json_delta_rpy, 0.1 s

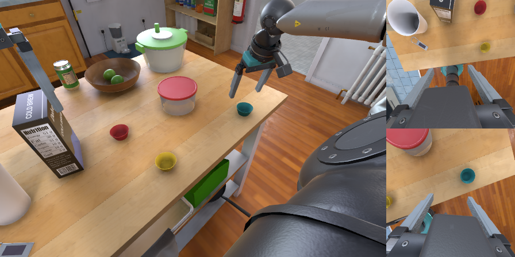R 345 -516 172, 22 -11 -97, -38 -92 1, 80. L 400 -16 332, 0 0 -100, 0 -100 0, 80. Camera 70 -54 531, 52 -47 -71, -67 -74 0

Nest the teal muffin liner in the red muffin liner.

{"right": {"position": {"x": 8.2, "y": -17.6, "z": -12.2}, "rotation": {"roll": -0.3, "pitch": -1.2, "yaw": -1.9}}}
